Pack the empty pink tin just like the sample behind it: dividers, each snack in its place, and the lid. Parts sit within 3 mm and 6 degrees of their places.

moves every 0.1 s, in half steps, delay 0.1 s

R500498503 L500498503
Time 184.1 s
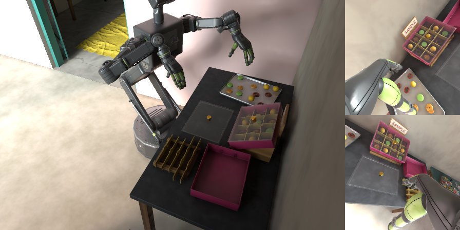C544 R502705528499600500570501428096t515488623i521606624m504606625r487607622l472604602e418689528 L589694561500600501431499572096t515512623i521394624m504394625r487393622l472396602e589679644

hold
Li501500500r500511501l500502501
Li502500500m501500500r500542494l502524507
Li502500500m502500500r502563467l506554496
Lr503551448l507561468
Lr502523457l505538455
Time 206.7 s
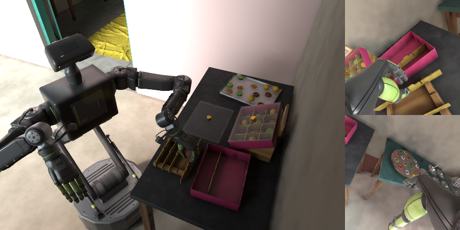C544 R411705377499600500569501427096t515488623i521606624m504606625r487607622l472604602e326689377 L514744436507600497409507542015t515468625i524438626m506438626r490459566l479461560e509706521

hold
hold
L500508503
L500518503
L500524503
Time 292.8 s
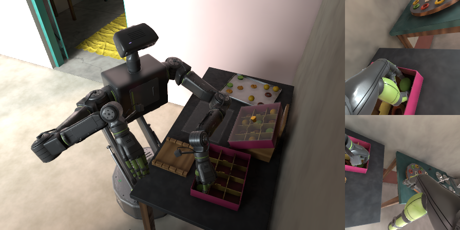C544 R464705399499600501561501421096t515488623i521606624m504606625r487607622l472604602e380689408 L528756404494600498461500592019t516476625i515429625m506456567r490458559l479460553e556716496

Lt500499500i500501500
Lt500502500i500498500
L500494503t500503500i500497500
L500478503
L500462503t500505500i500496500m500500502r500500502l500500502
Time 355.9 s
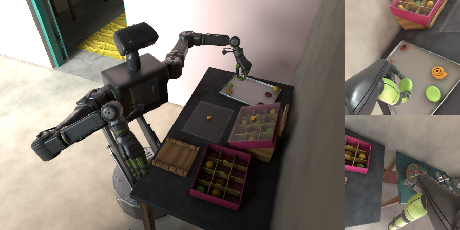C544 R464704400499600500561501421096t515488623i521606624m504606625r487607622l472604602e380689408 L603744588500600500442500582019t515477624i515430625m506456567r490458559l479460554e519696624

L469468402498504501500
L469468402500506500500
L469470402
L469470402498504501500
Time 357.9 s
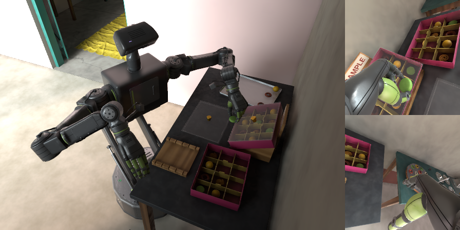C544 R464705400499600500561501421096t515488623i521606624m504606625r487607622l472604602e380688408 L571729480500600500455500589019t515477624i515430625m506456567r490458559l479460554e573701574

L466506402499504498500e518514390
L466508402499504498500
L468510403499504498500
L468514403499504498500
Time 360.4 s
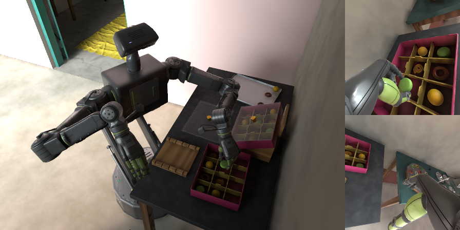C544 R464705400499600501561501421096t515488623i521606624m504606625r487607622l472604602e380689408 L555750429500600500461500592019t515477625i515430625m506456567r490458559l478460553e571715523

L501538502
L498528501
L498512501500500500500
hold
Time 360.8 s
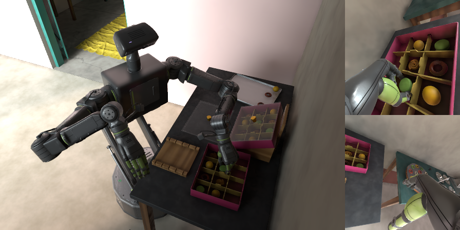C544 R464705400499600501561501421096t515488623i521606624m504606625r487607622l472604602e380689408 L555758429500600500461500592019t515477625i515430625m506456567r490458559l478460553e571718523

hold
Lt500496499i501504499
Lt500499500i500501500
Lt500501500i500499500
L501492502t500503500i500497500
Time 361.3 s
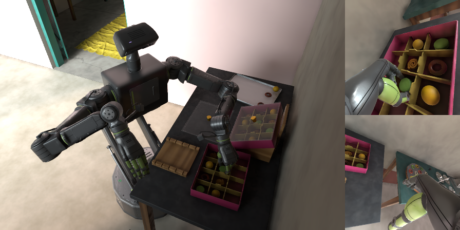C544 R464705400499600501561501421096t515488623i521606624m504606625r487607622l472604602e380689408 L555758429500600500461500592020t515478625i515429625m506456567r490458559l478460553e571718523

L500478503
L500462503m500500501r500500501l500500501
L501442504t500508500i500492500m500501504r500500502l501501502
L504426512t500507500i500493500m500501505r500500503l501502503
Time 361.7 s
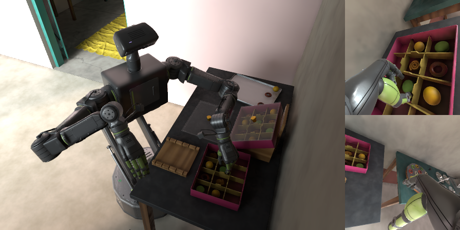C544 R464705400499600501561501421096t515488623i521606624m504606625r487607622l472604602e380689408 L556752429500600500461500592024t515480624i515427625m506456567r490458560l478460554e571715523

L516422533m500500505r500500503l501502503
L527426557500502500500m500500504l500500502
L538438577500504500500r500500502l500500502
L543452588r500500502e520474584
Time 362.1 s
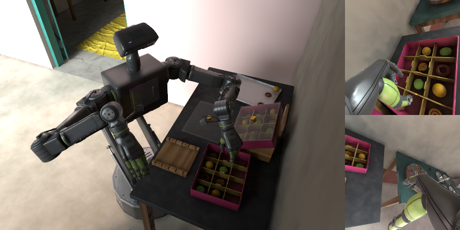C544 R464705399499600501561501421096t515488623i521606624m504606625r487607622l472604602e380689408 L560736437500600500462500592034t515487624i515420625m506457573r490458563l479461557e575708532

L547462593501504502500l500500502e515474595
L545466594r500501501
L545470594500504500500r500501501
L545474594500504500500
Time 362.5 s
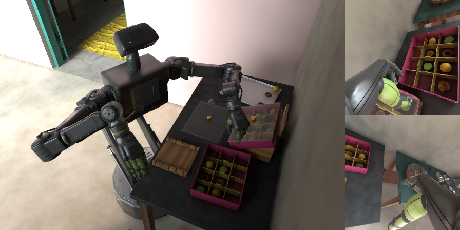C544 R464705400499600501561501421096t515488623i521606624m504606625r487607622l472604602e380689408 L570727458500600500464500593034t515487624i515420625m506457574r490459565l479461559e577703554

L547476595
L545476594r500500501
L547478595500498500500
L547480595500496500500
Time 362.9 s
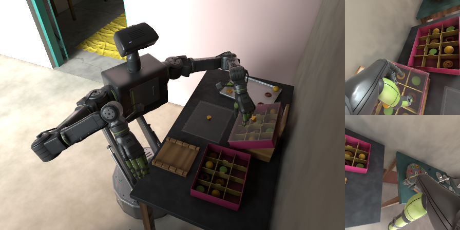C544 R464705400499600501561501421096t515488623i521606624m504606625r487607622l472604602e380689408 L580722479500600500465500594034t515487624i515420625m506457574r490459566l479461559e572700576

L548482594500496500500
L551486595501496502500
L554492595501496502500
L554496592502496499500
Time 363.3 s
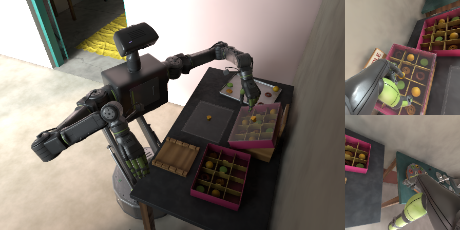C544 R464705400499600500561501421096t515488623i521606624m504606625r487607622l472604602e380689408 L589719498500600500463500593034t515487624i515420625m506457574r490459566l479461559e565696590

L556504591502496499500
L556512588500496500500e460486546
L558524584500496500500e466494537
L562534579500496500500
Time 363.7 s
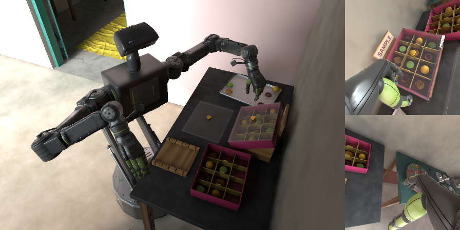C544 R464704400499600500561501421096t515488623i521606624m504606625r487607622l472604602e380689408 L603721520500600500460500592034t515487624i515420625m506457574r490459566l479461559e554691604

L563548570502494499500
L562558563502494499500
L559566556502494499500
L554570547
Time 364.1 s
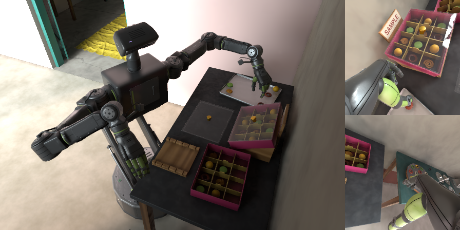C544 R464705400499600500561501421096t515488623i521606624m504606625r487607622l472604602e380689408 L615731534499600500457500590034t515487624i515420625m506457574r490459566l479461559e552690606

L544568534502496499500
L533558523
L517542509
L504528502
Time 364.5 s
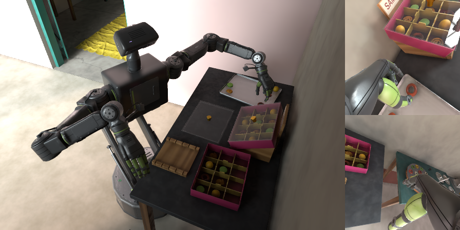C544 R464705400499600500561501421096t515488623i521606624m504606625r487607622l472604602e380689408 L626747543499600500454499589034t515487624i515420625m506457574r490459566l479461559e554692603

L498514501
hold
hold
hold
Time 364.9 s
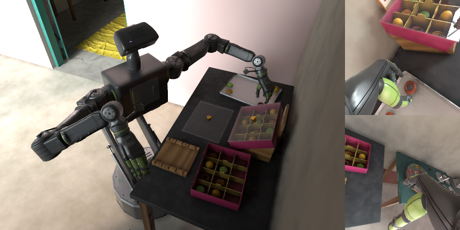C544 R464705400499600500561501421096t515488623i521606624m504606625r487607622l472604602e380689408 L626750543500600500454500589034t515487624i515420625m506457574r490459566l479461559e554692603

hold
L498496497
L496496495
L496496495
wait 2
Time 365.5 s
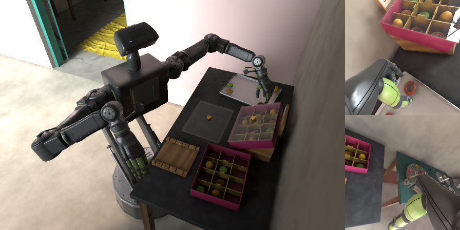C544 R464705400499600500561501421096t515488623i521606624m504606625r487607622l472604602e380689408 L626750543500600500454500589034t515487624i515420625m506457574r490459566l479461559e554692603

L503512500
L507526502
L507532502
L503530500
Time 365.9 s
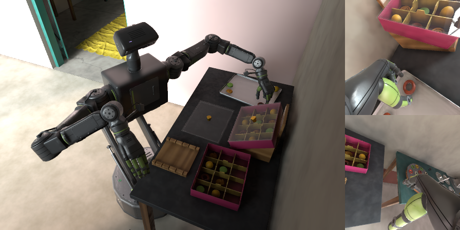C544 R464705400499600500561501421096t515488623i521606624m504606625r487607622l472604602e380689408 L627754543500600500454499589034t515487624i515420625m506457574r490459566l479461559e555692602

L500522500
L497512500
L497506500
hold
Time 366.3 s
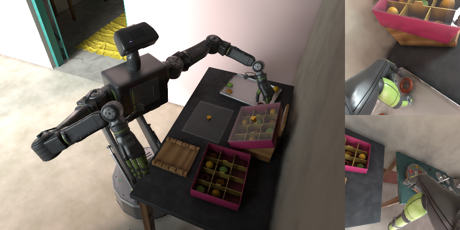C544 R464705400499600500561501421096t515488623i521606624m504606625r487607622l472604602e380689408 L628759543500600500454500589034t515487624i515420625m506457574r490459566l479461559e556693601

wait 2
Lt500495500i500505500
hold
Li500505500
Lt500495500i500505500
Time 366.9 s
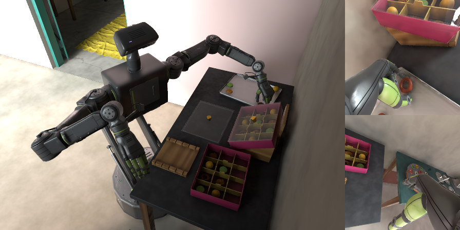C544 R464705400499600500561501421096t515488623i521606624m504606625r487607622l472604602e380689408 L628759543500600501454499589030t515485624i515423625m506457574r490459566l479461559e556693601

Li500505500
Lt500495500i500505500
Lt500495500i500505500
Lt500495500i500505500
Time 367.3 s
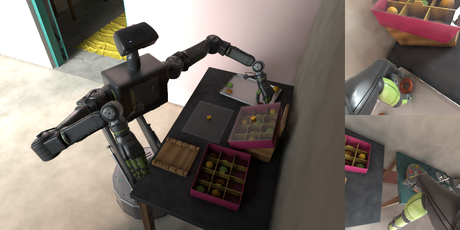C544 R464705400499600500561501421096t515488623i521606624m504606625r487607622l472604602e380689408 L628759543500600500454499589023t515481625i515429626m506457574r490459566l479461559e556693601

Lt500497499i500503499
Lt501494499i501506499m500500497r500500497l500499498
Ll501500497
Lt501493499i501506499m500500497l501500497
Lm500500497r500500497l501499498
Lt500493499m500500497l500499498
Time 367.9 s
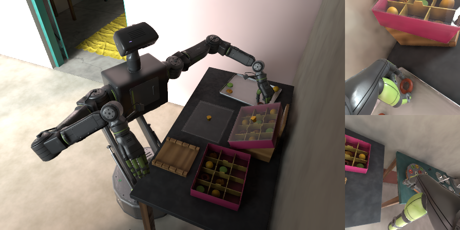C544 R464705400499600500561501421096t515488623i521606624m504606625r487607622l472604602e380689408 L628759543500600500454500589023t515481624i515430625m506457571r490460563l479461556e556693601

hold
L497490500m500500498r499499498l500499498
L497474500
L493458495499498498500
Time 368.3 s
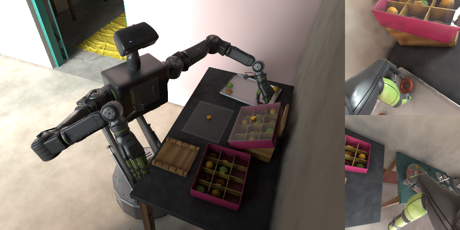C544 R464705400499600500561501421096t515488623i521606624m504606625r487607622l472604602e380689408 L627758543500600500454499589022t515481624i515430625m506457568r490459560l479459554e556693602

L484446492
L470434485500496500500
L457422475
L447416465500496500500
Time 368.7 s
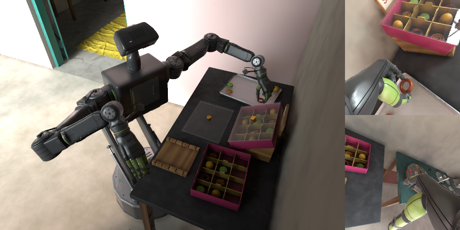C544 R464705400499600500561501421096t515488623i521606624m504606625r487607622l472604602e380689408 L623745541500600500452500588022t515481624i515430625m506457567r490459560l479459554e552690605

L442416459500496500500e484498515
L441426450e494498505
L440432443500498500500e503500498
L435448434501500502500
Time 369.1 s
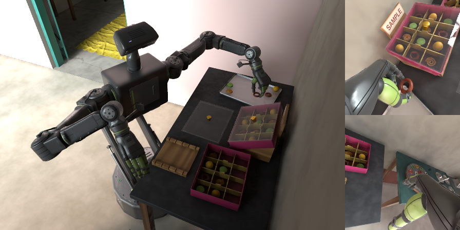C544 R464705400499600500561501421096t515488623i521606624m504606625r487607622l472604602e380689408 L611728531501600501450500587022t515481624i515430625m506457567r490459560l479459554e550689607

L437456422500504500500
L439472416502506499500
L442482413502506499500
L443490410500506500500
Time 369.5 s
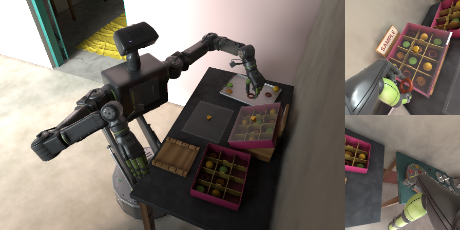C544 R464705400499600500561501421096t515488623i521606624m504606625r487607622l472604602e380688408 L598720514502600502452500588022t515481624i515430625m506457567r490459560l479459554e558692599

L443496408500506500500
L446500408499506498500
L446502408499506498500
L446504408502506499500
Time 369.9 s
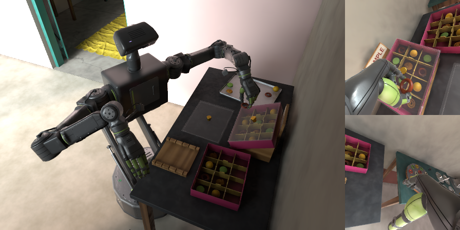C544 R464705400499600500561501421096t515488623i521606624m504606625r487607622l472604602e380688408 L586720493503600501456500590022t515481624i515430625m506457567r490459560l479459554e569697583

L447504407502506499500
L449506408500504497500
L449508408500502497500t501493499m500499499r500500499
L449516408500502497500
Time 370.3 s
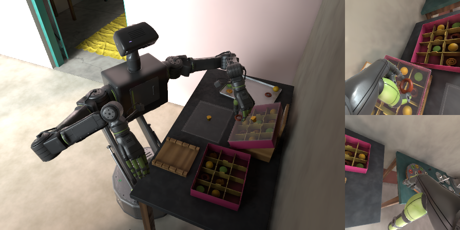C544 R464705400499600500561501421096t515488623i521606624m504606625r487607622l472604602e380688408 L575722472504600502459500591022t515481624i515430625m506457567r490459560l479459554e576703559

L453526410500502497500
L458540416e499514414
L461552421499502498500e492518422
L469558435
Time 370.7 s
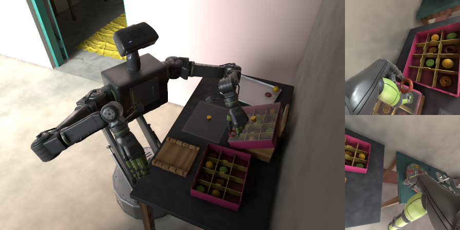C544 R464705400499600500561501421096t515488623i521606624m504606625r487607622l472604602e380689408 L566728454505600503460499592023t515480624i515430625m506456566r490459559l479459554e577706543

L478562456
L489556476
L497540492
L500522500
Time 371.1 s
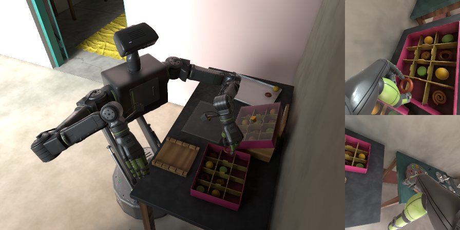C544 R464705400499600501561501421096t515488623i521606624m504606625r487607622l472604602e380689408 L562742443506600503461500592023t515480624i515430625m506456566r490459559l479459554e575713534

L500508503
L500500503
hold
hold
hold
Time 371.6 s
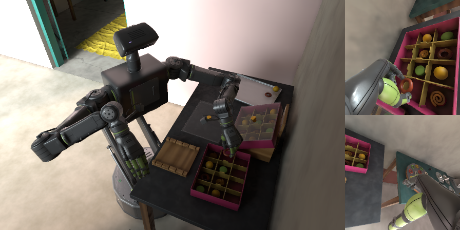C544 R464705400499600501561501421096t515488623i521606624m504606625r487607622l472604602e380689408 L562744443506600502461500592023t515480624i515430625m506456566r490459559l479459554e575714534

hold
L501498504
L502498506
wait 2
L498498501502500499500
